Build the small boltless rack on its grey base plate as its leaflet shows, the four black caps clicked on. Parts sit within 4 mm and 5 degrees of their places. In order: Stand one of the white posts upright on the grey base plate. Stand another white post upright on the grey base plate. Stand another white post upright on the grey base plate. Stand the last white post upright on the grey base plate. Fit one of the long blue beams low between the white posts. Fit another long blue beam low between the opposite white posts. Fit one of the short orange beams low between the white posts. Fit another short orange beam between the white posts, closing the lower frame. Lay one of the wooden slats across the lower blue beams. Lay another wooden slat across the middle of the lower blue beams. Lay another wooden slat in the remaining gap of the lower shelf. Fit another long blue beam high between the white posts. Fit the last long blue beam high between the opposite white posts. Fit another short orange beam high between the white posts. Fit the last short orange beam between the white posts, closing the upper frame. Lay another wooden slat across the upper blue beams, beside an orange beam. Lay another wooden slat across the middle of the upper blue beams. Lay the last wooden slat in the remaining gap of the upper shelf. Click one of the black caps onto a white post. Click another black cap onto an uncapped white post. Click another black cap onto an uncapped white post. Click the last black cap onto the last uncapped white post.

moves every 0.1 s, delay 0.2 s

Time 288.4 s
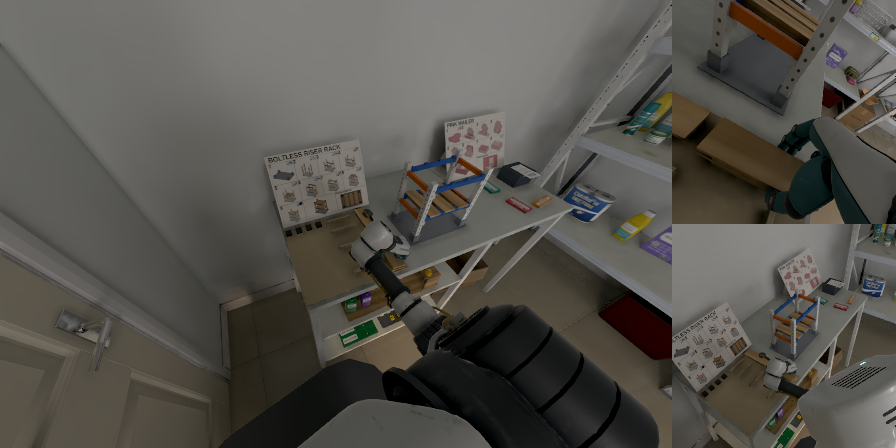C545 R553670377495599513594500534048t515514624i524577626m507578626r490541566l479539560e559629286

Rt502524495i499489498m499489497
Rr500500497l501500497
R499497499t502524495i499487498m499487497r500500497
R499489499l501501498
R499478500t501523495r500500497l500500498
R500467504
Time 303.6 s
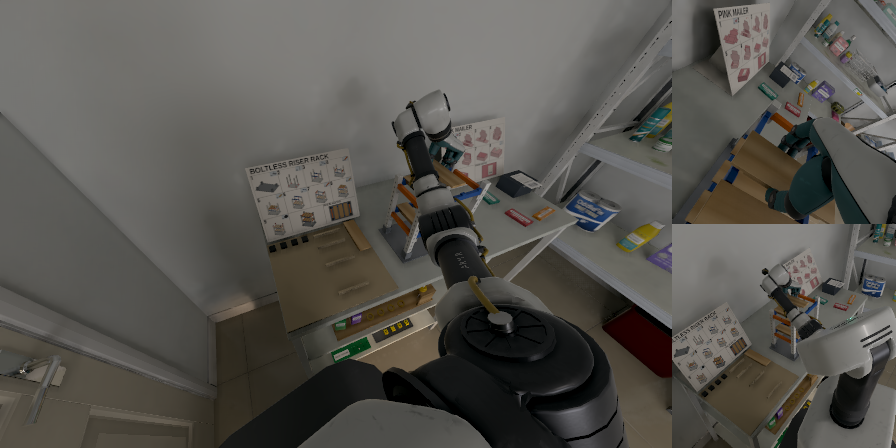C545 R586602411500600500592500538044t515516624i524576625m506576625r490543555l478541551e561588328

R500513499
R499505498
hold
hold
hold
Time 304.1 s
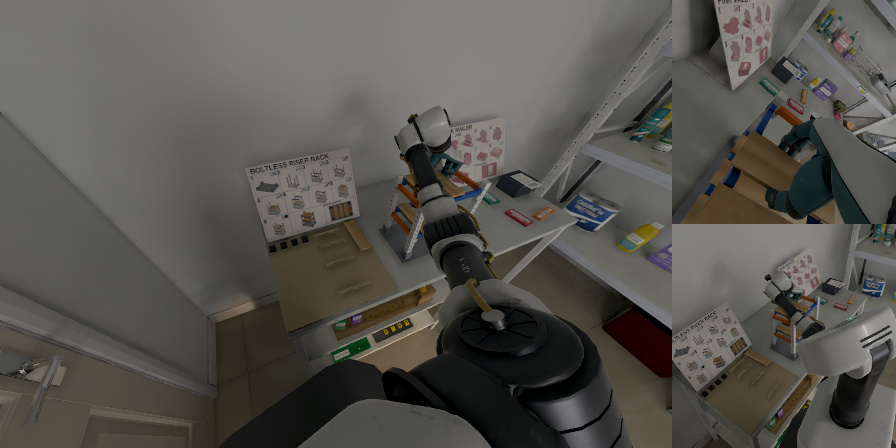C545 R588608411500600500592500538044t515516624i524576625m506576625r490543555l478541551e563591326

hold
R500497498499499500500
R500498498
R500500498
R499503498
R499504498
R499504498
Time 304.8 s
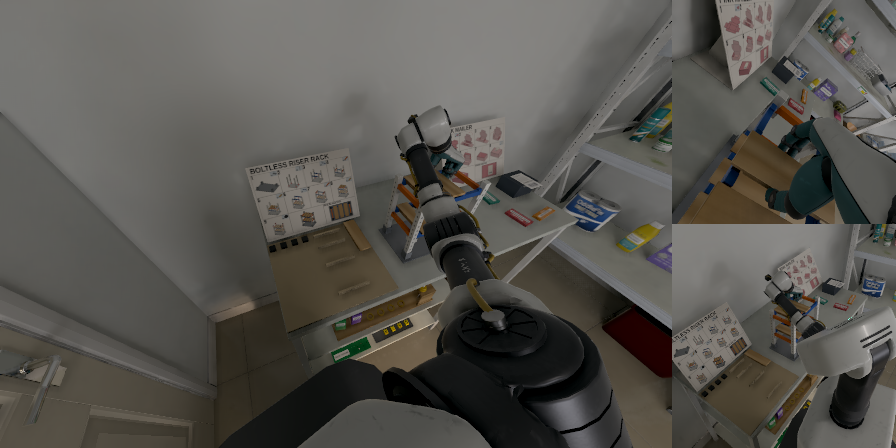C545 R588609411500600499592501539044t515516624i524576625m506576625r490543555l478541551e563591326

R500504498
hold
R500500498
hold
hold
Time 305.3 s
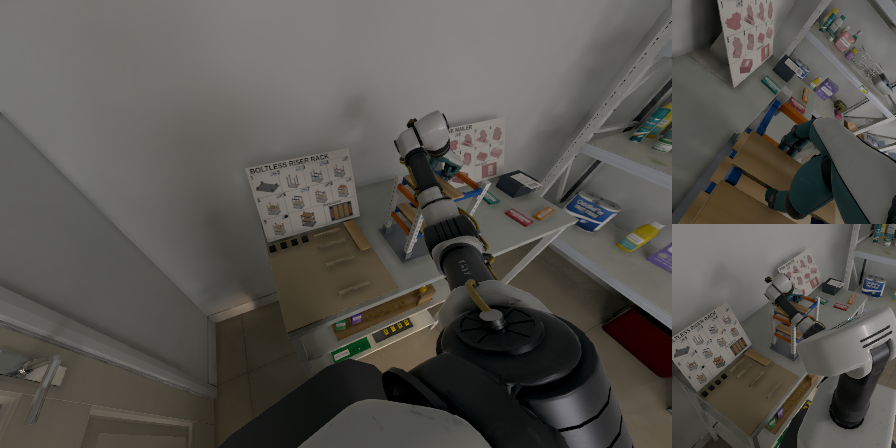C545 R588611411500600499592501539044t515516624i524576625m506576625r490543555l478541551e563592325

Rt500512498i499494499m500494499
Rt500501500i500499500m500499500
R499498497t500498500i500502500m500502500
R499497497t500496500i500504500m500504500
R499490498i500504500m500504500
R499482498t500499500i500501500m500501500
R497473497501500500500t500496500i500504500m500504500r500498504l500500502
R492469496501499499500i500504500m500504500l500499503
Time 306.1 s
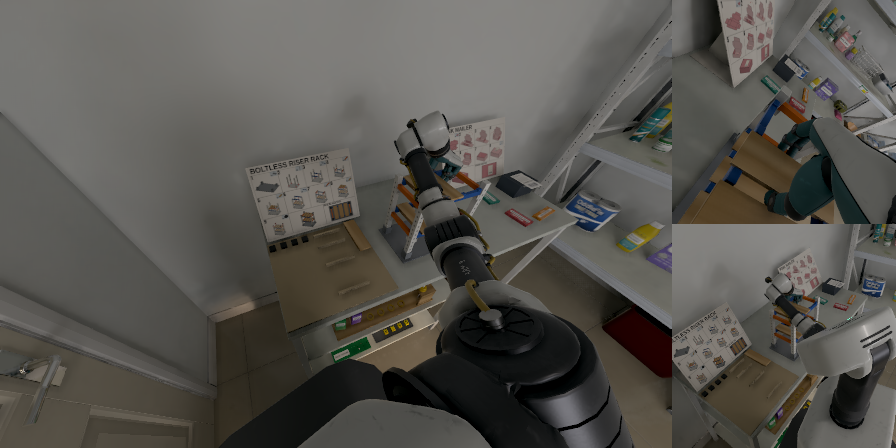C545 R588609411500600499592501539053t515512624i524580625m506580625r490543555l478541551e563591326

R478469494503498498500r500498507l501498506
R463474491505498497500r500500504l500500504
R449484490507497496500t501500500r500500504l500500503
R443491490509496495500l500500502
R439498490509496495500r500500502
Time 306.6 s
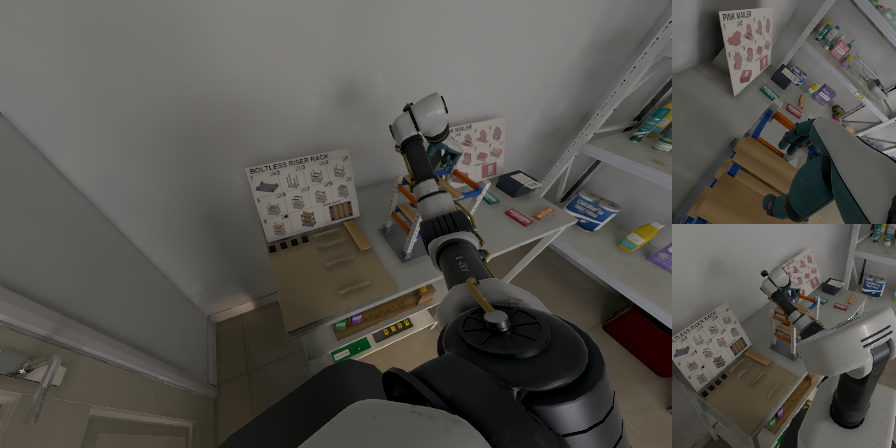C545 R576597409503600505591495541060t515509624i524584625m506584625r490541563l478540557e558592327

R439501489509496495500r500500502l501500501
R440504486508497497500l501500501
R443508484507498498500r500499501
R450517484503500500500
R458527486499501501500
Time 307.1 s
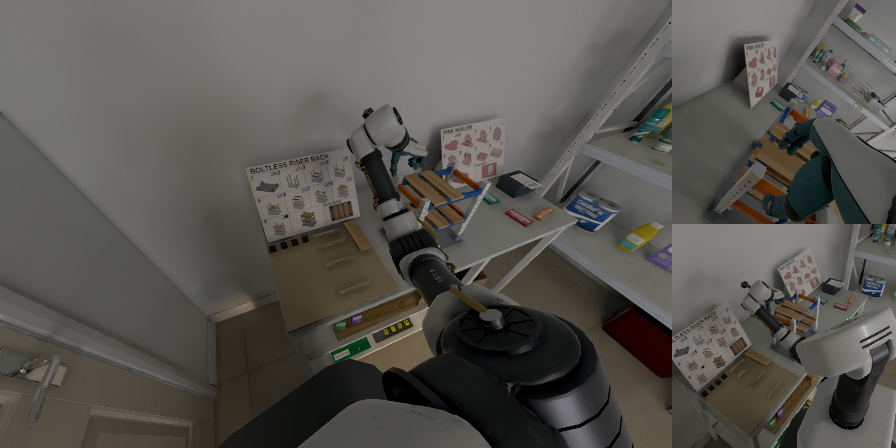C545 R551598405509598519588483545060t515509624i524584625m506584625r490541566l479540559e540604322

R468538490496502503500
R475546493494503503500
R481553497493503504500
R484555499493503504500
R486557500493503504500
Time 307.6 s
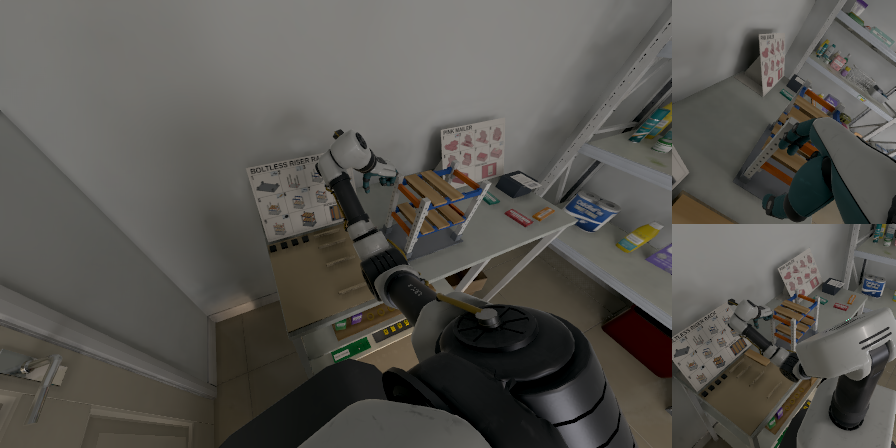C545 R533617400507599514590488542060t515509624i524584625m506584625r490540566l479540559e529611315

R487557500493502503500
R488556500494502503500
R489556499495501503500
R491552498497501502500
R494546498498501502500
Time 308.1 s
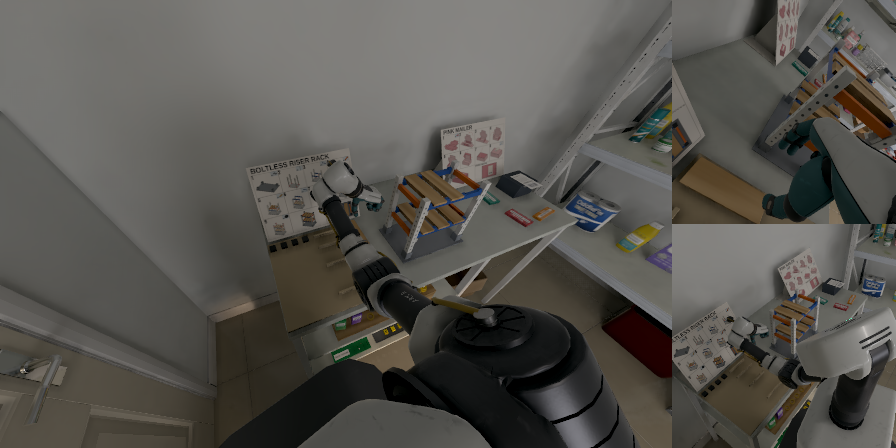C545 R527645400502600503592497540060t515509624i524584625m506584625r490540566l479540559e525614312

R496538498
R498530498
R499517499500500500500
hold
hold
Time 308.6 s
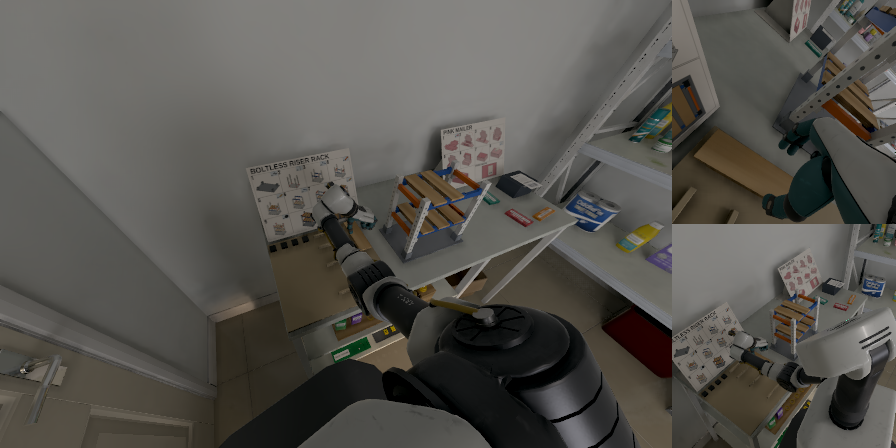C545 R526663399500600500592500539060t515509624i524584625m506584625r490540566l479540559e523614311

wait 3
R500498499
hold
R500498500
hold
hold
R500498498
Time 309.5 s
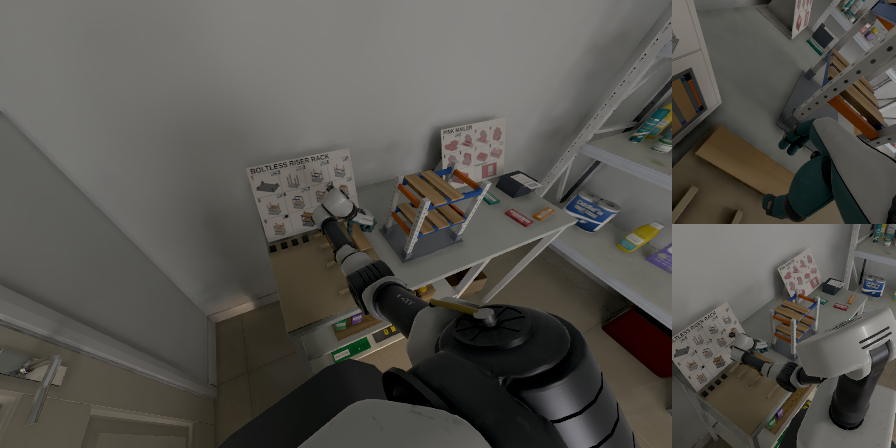C545 R526663400500600500592500539060t515509624i524584625m506584625r490540566l479540559e523614311

R500499498
R501503498
R501509498
R500514498
R499517498
R499515498
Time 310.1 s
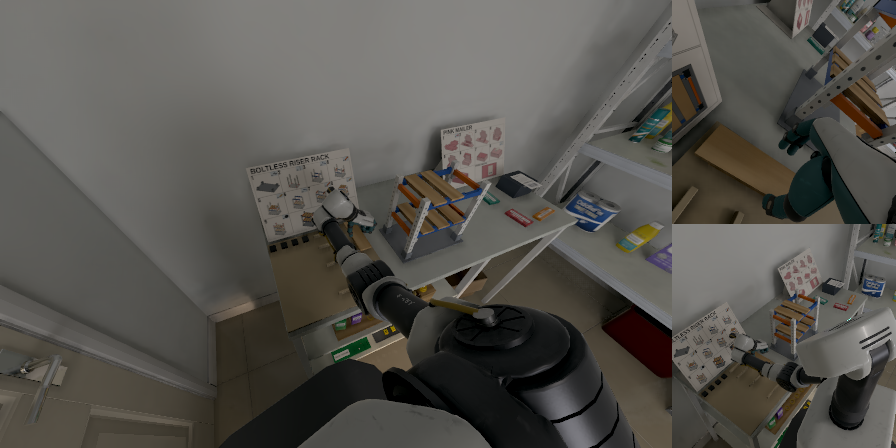C545 R526668400500600500592500539060t515509624i524584625m506584625r490540566l479540559e523614311

R500513498t500506500i500495500m500495500
R500508498
R499504499t500505500i500495500m500495500
R499500499t500504500i500495500m500495500
Rt500504500i500495500m500495500
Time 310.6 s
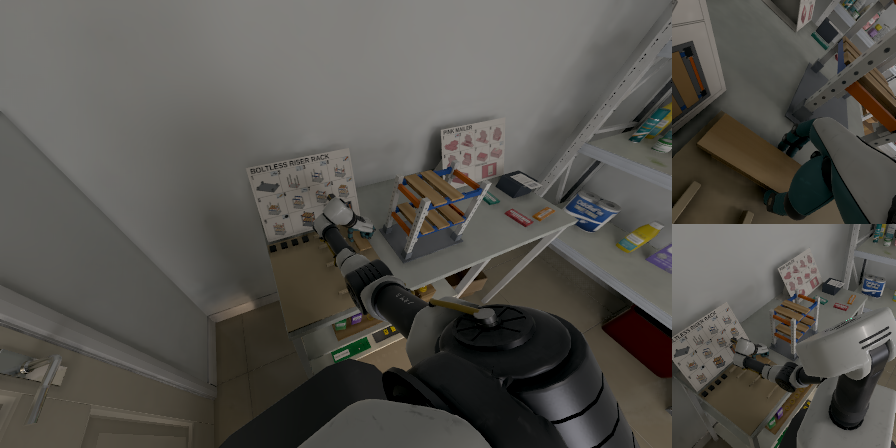C545 R526673400500600500592500539050t515514624i524579625m506579625r490540566l479540559e522613311

Rt500499500i501500500m500499500
Rt500508499i500497500m500497499r500500499
Rt501518497i499493499m500493498r500500497l500500498
Rt501524495i499489498m500490497
Rt501522496i499489498r500500497l501500497
R500497499t502523496i499487498m500487497r500500497
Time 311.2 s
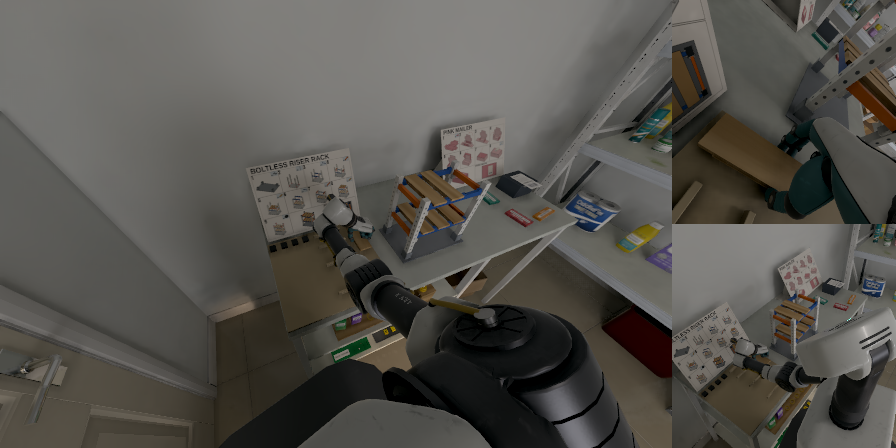C545 R526673400500600500592500539045t515517624i524576625m506577625r490540563l479540557e522613312

R500488498r500500497l501501498
R500477498t502523495r500500497l500500498
R502465499501500500500
R504457499502499500500t502524495i499489498m499489497r500501497l500500498
R509450498504498500500
R512445496505497499500
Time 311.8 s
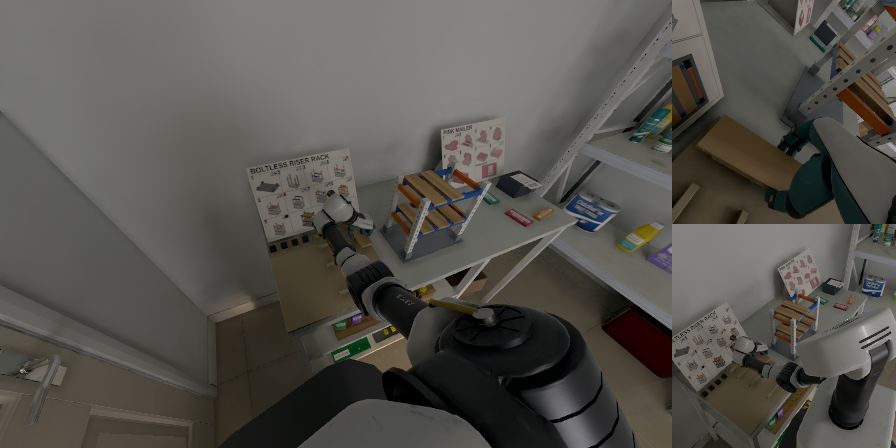C545 R526665400500600501592500539044t515516624i524576625m507576625r490540559l479540554e524615310

R515442495507497499500r499501499l500501498
R516441493507496499500
R517442491508496499500
R517442490508496498500r500501499l500501500
R517443489508496498500
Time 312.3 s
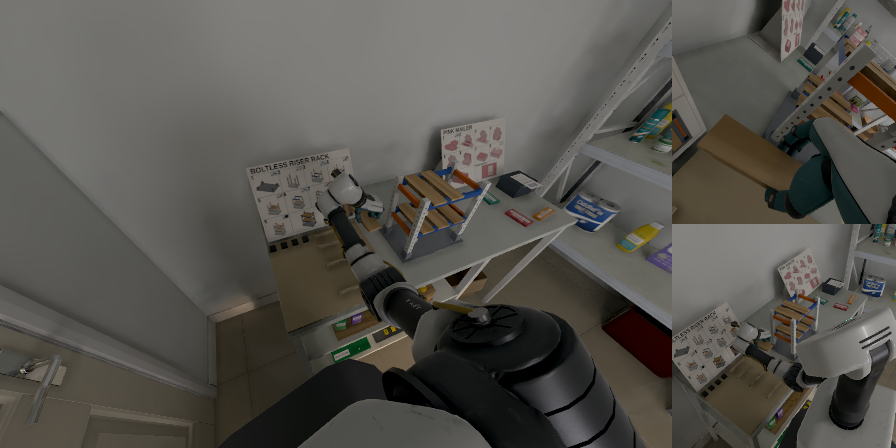C545 R533637398501599512590494544044t515516624i524576625m506576625r490542557l478541551e533618309

R518444490508495498500
R519446491508495498500
R521450493508496498500
R526455498506497497500
R532461504505497497500
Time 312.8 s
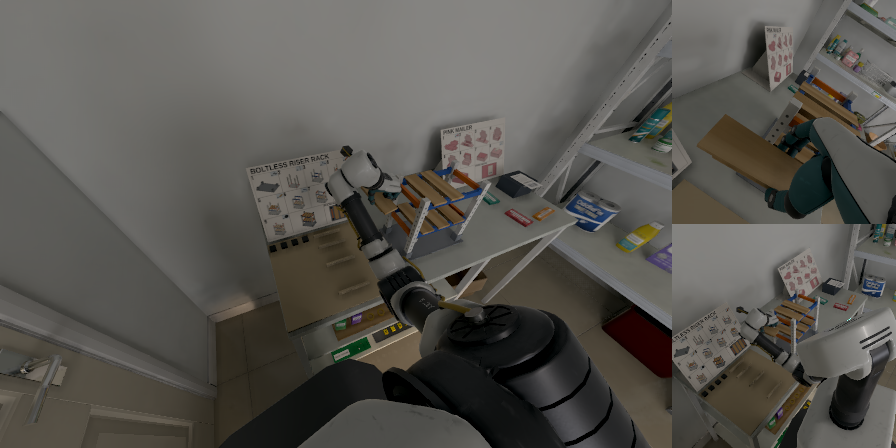C545 R542612395502597525586485549044t515516624i524576625m506576625r490542556l478542551e544616311

R539468510501499497500
R544476513498501498500
R547482514494503499500
R550486513492504499500
R553488511491505500500
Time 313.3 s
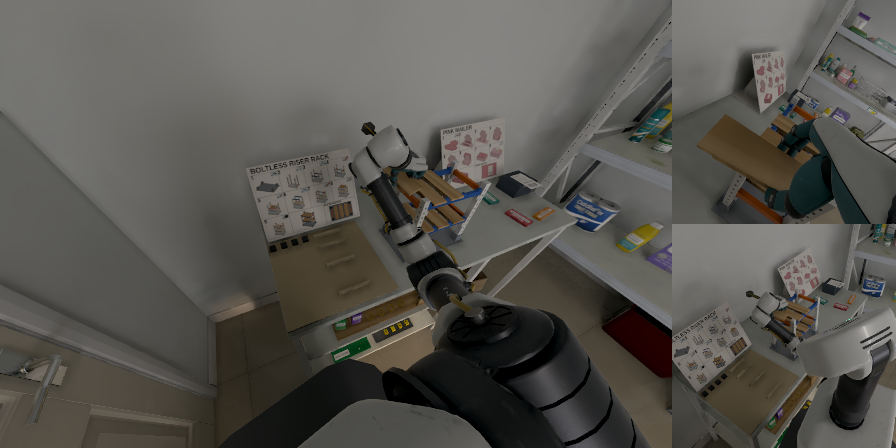C545 R559599399505596527585481550044t515516624i524576625m506576625r490542556l478542551e562605317

R556490510491505501500
R558492509491506502500
R559495508491506503500
R558499508492506504500
R555505508493506504500
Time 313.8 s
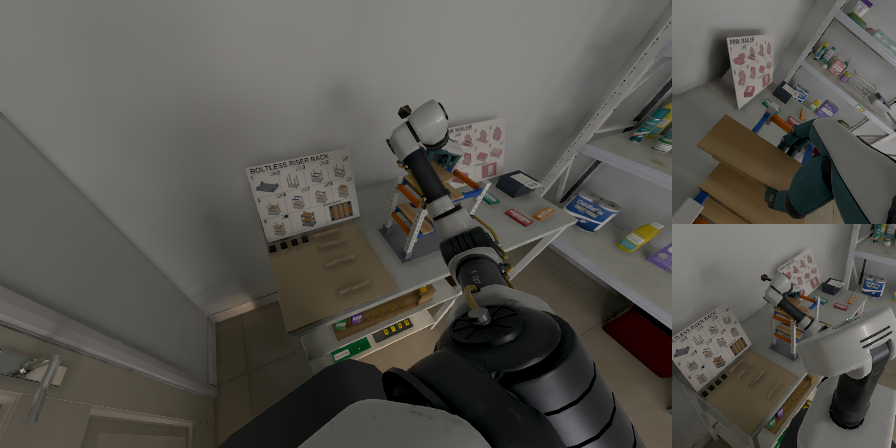C545 R587595405505599509589492545044t515516624i524576625m506576625r490542556l478542551e575591321

R546514506495505503500
R534523504496504502500
R519527502
R507526500
R500517499
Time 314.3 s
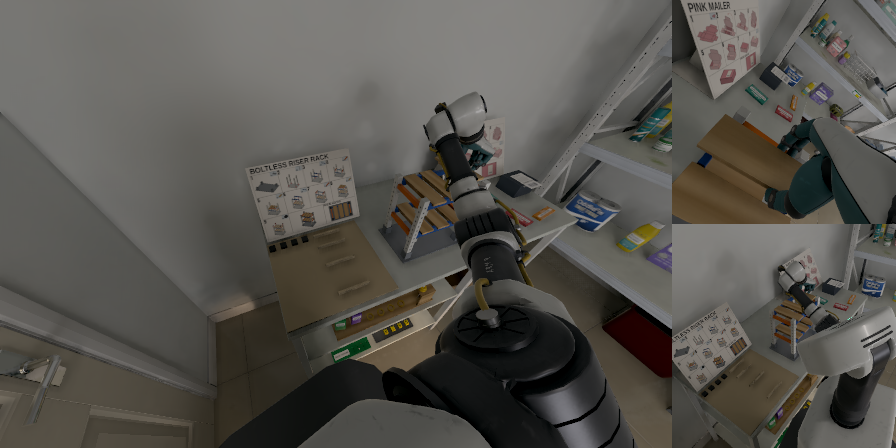C545 R607603408499600500592501538044t515516624i524576625m506576625r490542556l478542551e577585323

hold
R499499498
hold
hold
R499498498500500501500
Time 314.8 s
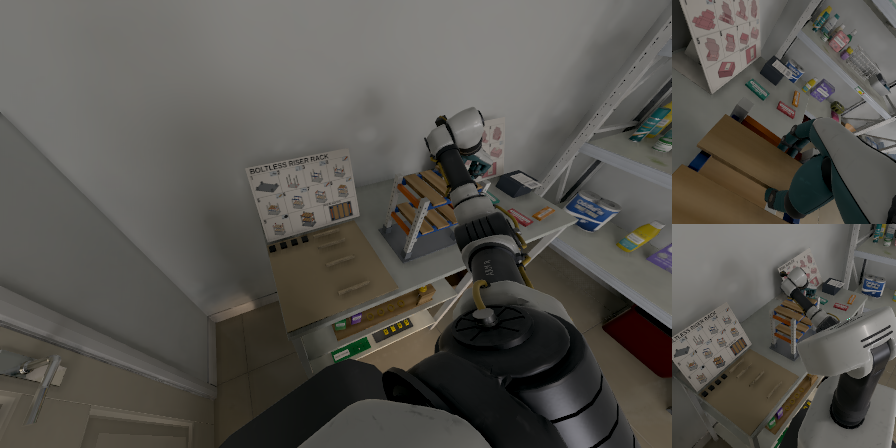C545 R608608408500600500592500538044t515516624i524576625m506576625r490542556l478542551e578586321

R499498497501500502500
R499499497502500502500
R499501497
R499502498
R499504498
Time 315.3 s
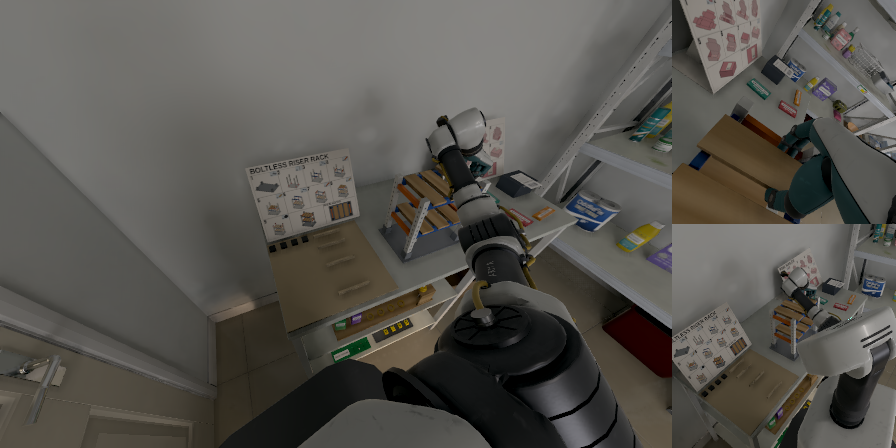C545 R607609408498600502592501538044t515516624i524576625m506576625r490542556l478542551e580586320

R499504498
R499504498
R500502499
hold
R499499498
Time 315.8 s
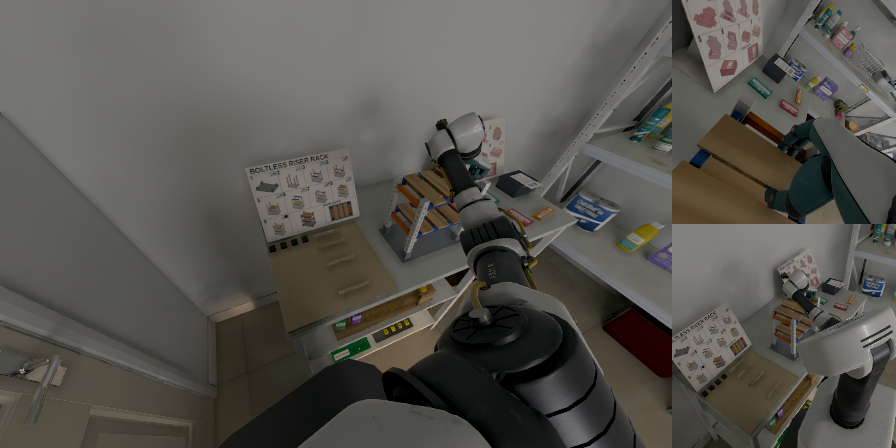C545 R608611408498600502592501538044t515516624i524576625m506576625r490542556l478542551e580587319

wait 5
R499499498
hold
hold
R499498497t500512498i499494499m500495499
Rt500499500i500500501m500499500
Rt500498500i500502500m500502500
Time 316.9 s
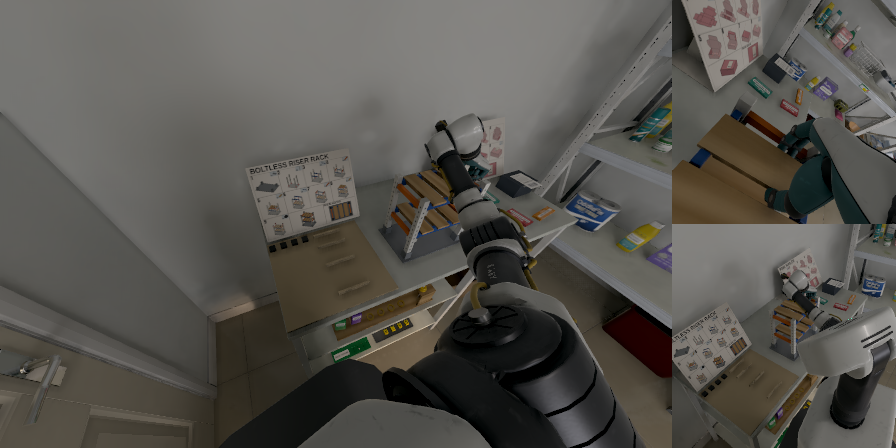C545 R607612408498600502592501538045t516516624i524576625m506576625r490542556l478542551e580587319

R499497498t500496500i500504500m500504500
R499490498t500497500i500504500m500504500
R498481498t499506500i500494500m500495500r500498510l501497508
R494472498500498500500t499506500i500494500m500495500
R487468497500496500500t500506500i500494500m500495500
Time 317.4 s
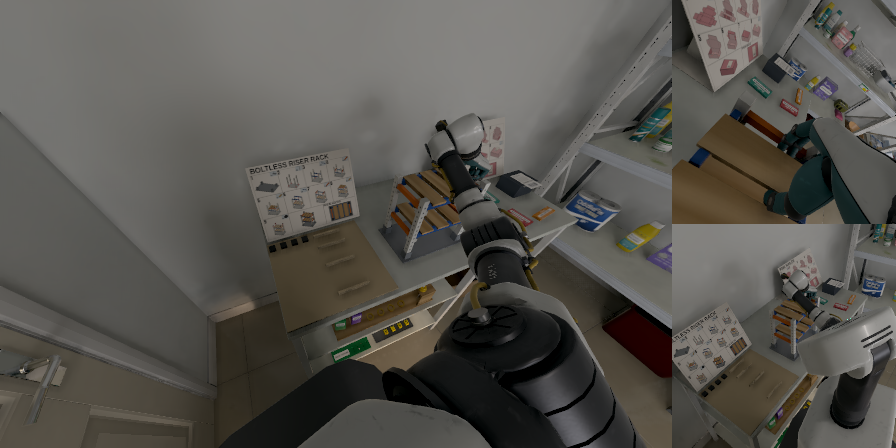C545 R607609408498600502592501538050t515513624i524579626m506579625r490541559l478541553e580587320

R472470496500490499500t500504500i500497500m500496500l500500502
R456476495500485499500t500504499i499496499m500498499
R444484493500481499500t501512498i499493498m500494498r500500498l500501498
R439489492500480500500t500503500i500498500m500498500r500500499l501500500
R437493491500479500500t501508499i500496500m500495500r500500498l500500499
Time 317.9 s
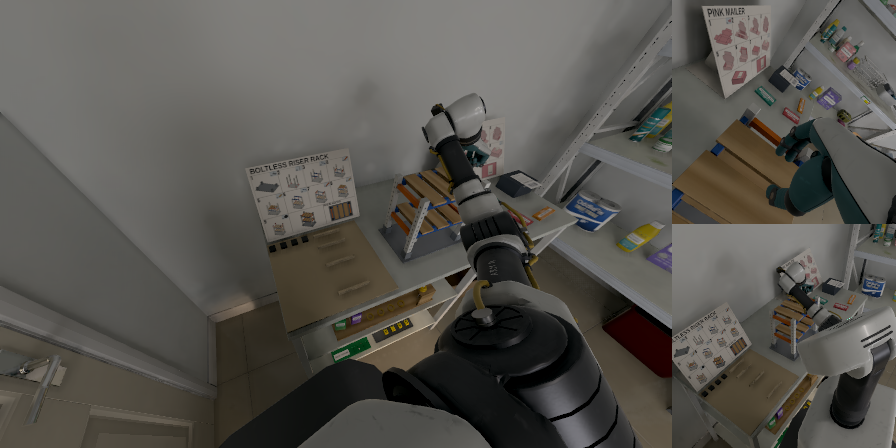C545 R593597406499600502584500554031t515524624i523569625m506571624r490540566l478539559e579587320

R436495490501479500500t499495501i500504501m500502501r500500501l500500501
R437497488501480500500i500504500l500500501
R439499487501480500500
R439503487501481501500
R440506487501481501500t500499500
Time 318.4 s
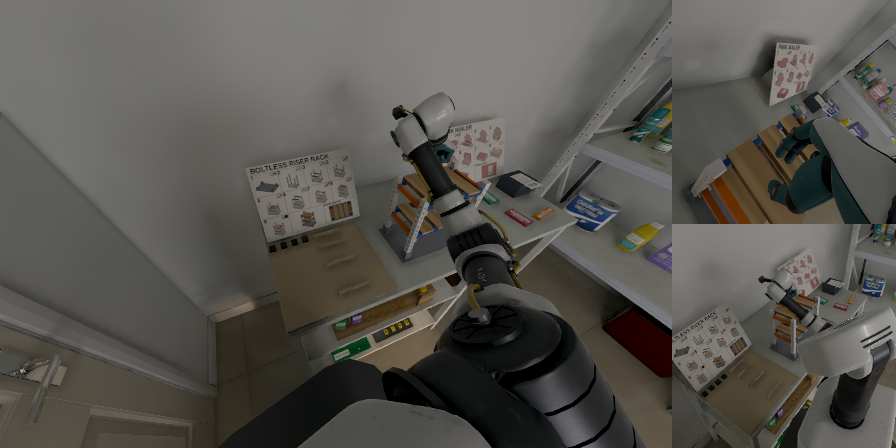C545 R566596402499600503565499576033t515523624i523571625m506571625r490540566l479539559e572595320

R441512489500482502500
R444517492499483502500
R445523496498485502500
R445527498497485502500
R445530499498485501500
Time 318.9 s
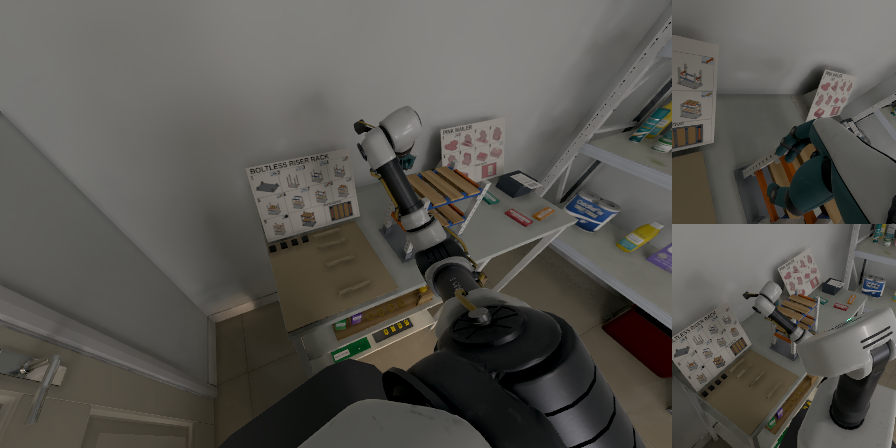C545 R539601398496600502539499592035t515522624i523572625m506571625r490540566l479539559e554607318

R446530499499486501500
R445530499499486501500
R445530499499486501500
R446530499500486500500
R446531498500486500500
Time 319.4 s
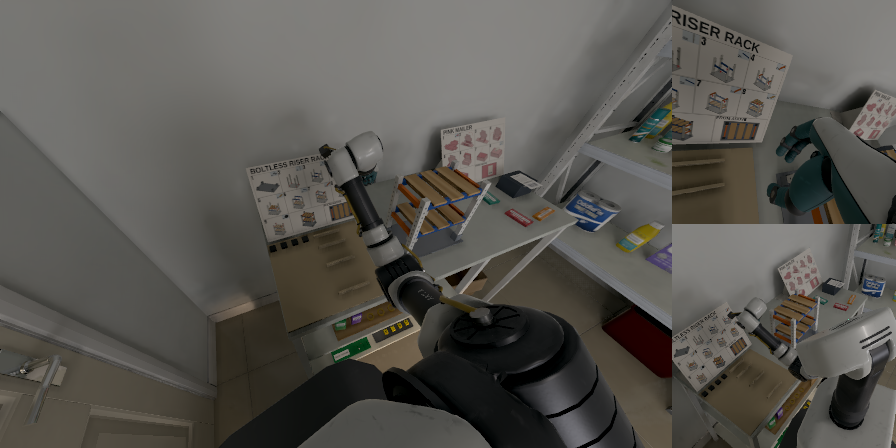C545 R514616397495600498517503599035t515522624i523572625m506571625r490540566l479539559e533614313

R445531497500486500500
R445530496501487500500
R445530495501487499500
R445529494502487499500
R446529492502486499500
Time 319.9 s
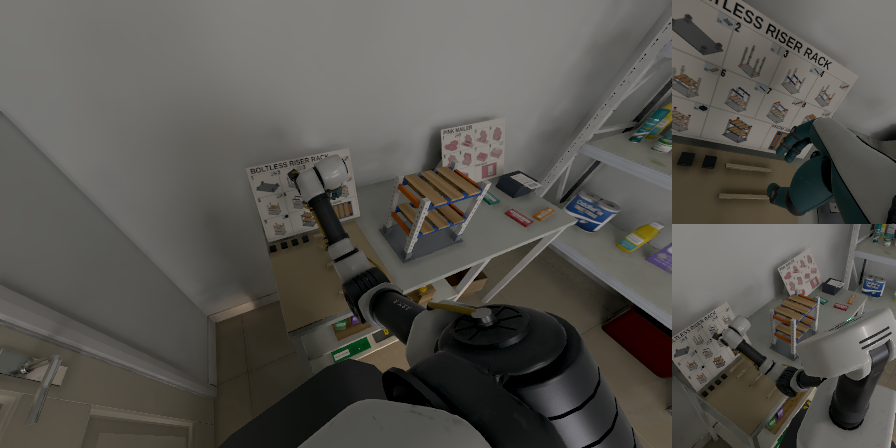C545 R486633396496600496492503600035t515522624i523572625m506571625r490540566l479539559e516616306

R446530491502486499500
R447531490502487499500
R449532489502487499500
R456533489502489499500
R464533491502491499500
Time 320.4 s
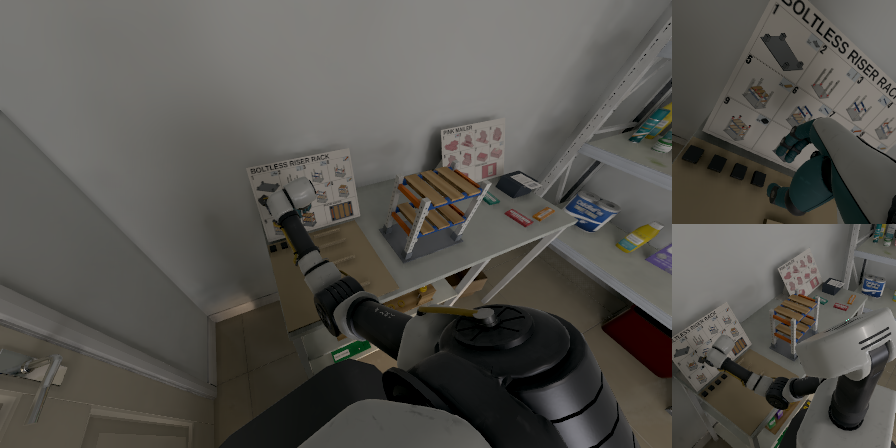C545 R460648393499600498470502595035t515522624i523572625m506571625r490540566l479539559e502614300

R478532493502494500500
R488528496
R497517498
hold
hold
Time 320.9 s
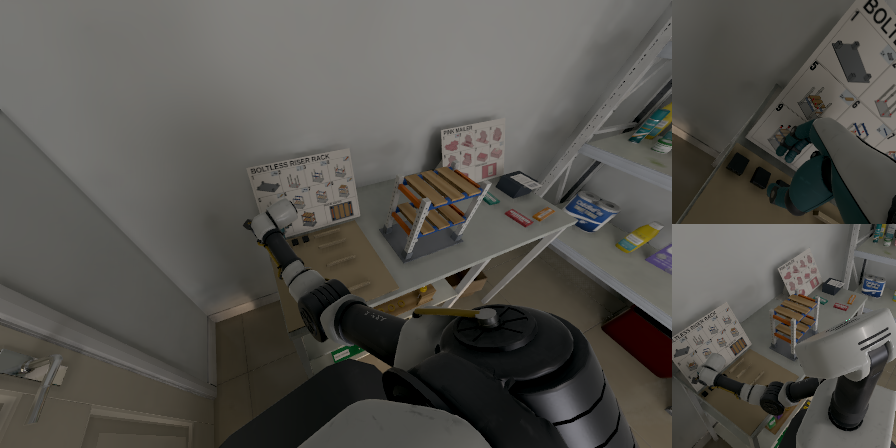C545 R450662390500600500461500592035t515522624i523572625m506571625r490540566l479539559e499613298

hold
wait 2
R501499499
hold
hold
R500498499
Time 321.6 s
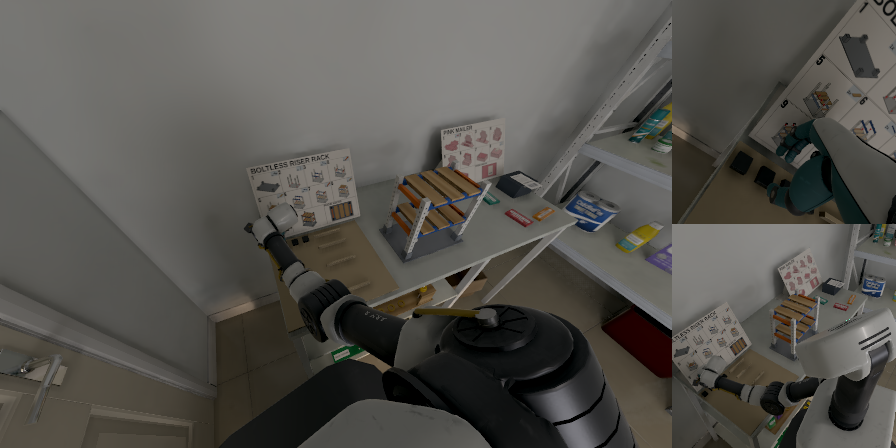C545 R451663390500600500462500592035t515522624i523572625m506571625r490540566l479539559e499613298

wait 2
R500503499
R500509499500499499500
R500515498
R499517499
R499516498
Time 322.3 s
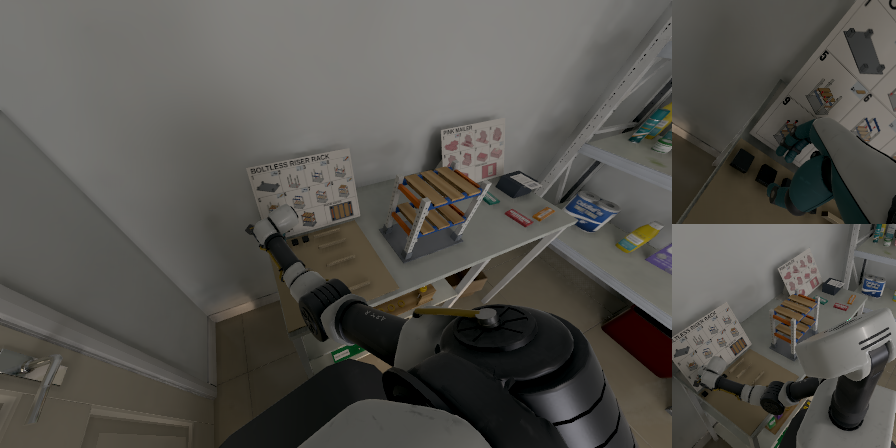C545 R451666391500600500461500592035t515522624i523572625m506571625r490540566l479539559e499613299

R500513499t500505500i500496500m500495500
R500508498
R500504499i500496500m500495500
Rt500504500i500496500m500495500
Rt500504500i500496500m500495500
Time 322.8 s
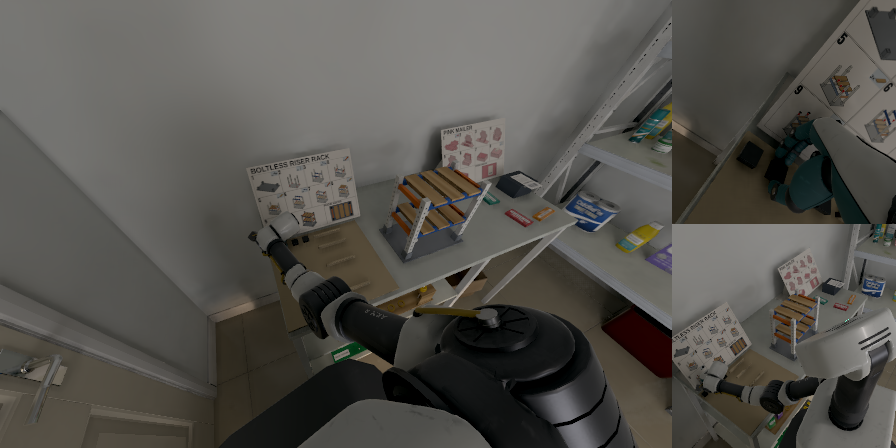C545 R451673390500600500461500592025t515526624i523568625m506566625r490540566l479539559e499612299

Rt500501500i500496500m500498500
Rt500499500i500496500m500501500
Rt501509498i500498499m500496498r500500499
R500497498t502518495i499495498m500492497r500500497l500500497
R499490498t502525492i499491497m500489496l501500497
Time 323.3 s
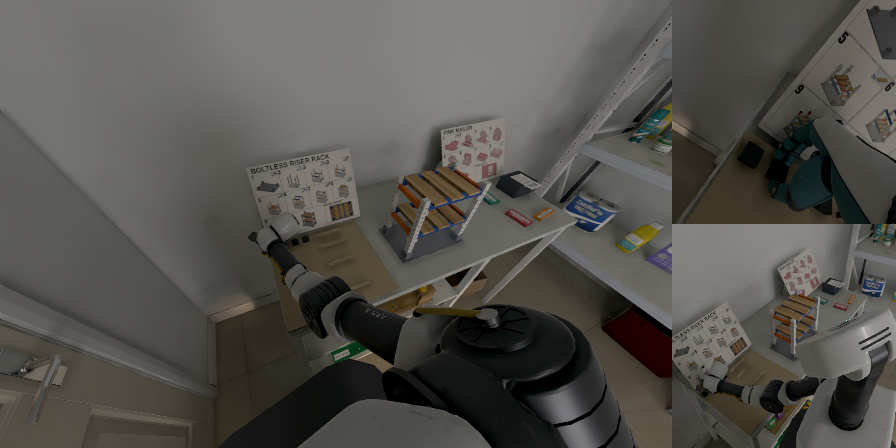C545 R451673391500600500461500592021t515528624i524564625m506564625r490540565l479539559e499612299

R500481499t502522493r500500497
R503471503499500500500i498489497m499488495r500500497l501501498
R510466509498499500500l501501498
R520464519496498500500r500500497l500500498
R529465527494497500500l500500498
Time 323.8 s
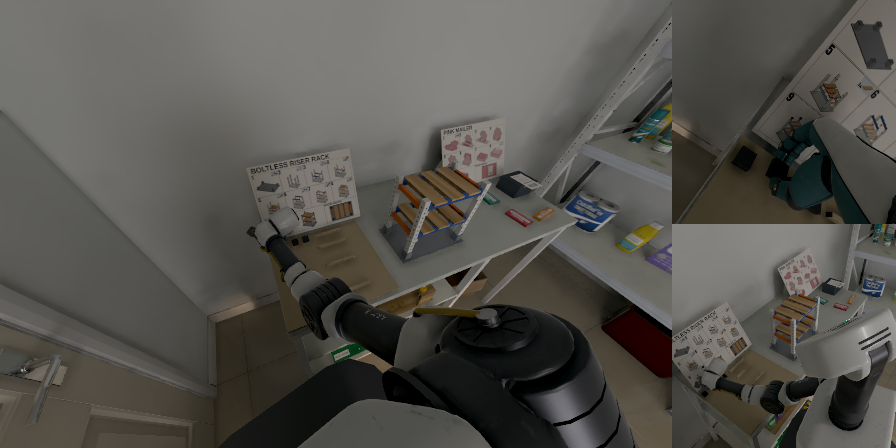C545 R452664392500600499461501592019t515529624i523564625m506563625r490540561l479540555e499612300

R537467532492496500500r500501497l500500498
R540467533492495500500
R543467531492495501500i499490497r500501498l500501498
R544467529493495501500
R546467526493496502500
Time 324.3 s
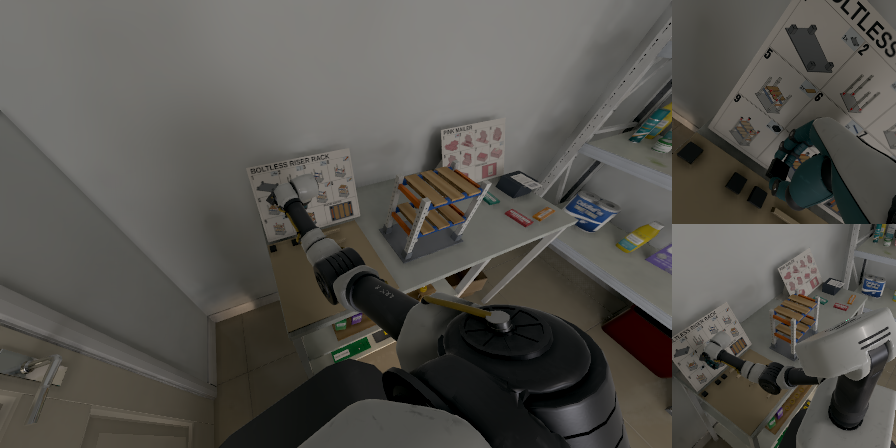C545 R468649406500599487455511588019t515529624i523564625m506563625r490541558l479540552e507602316

R545467523494496503500r499501499l500501499
R543468518494496503500
R537473513496496503500
R523482506497497502500
R510492501499499501500
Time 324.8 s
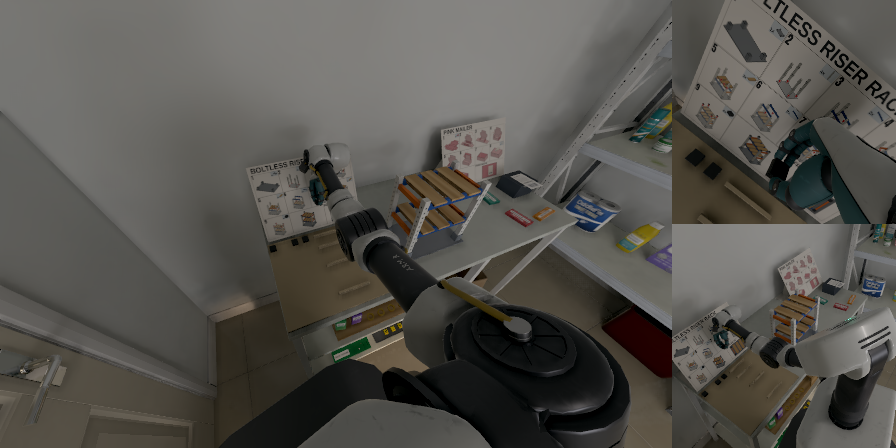C545 R490634417497597477447518583019t515529624i523564625m506563625r490542556l478542551e518586330

hold
hold
hold
hold
R500498497t501521493r500501500
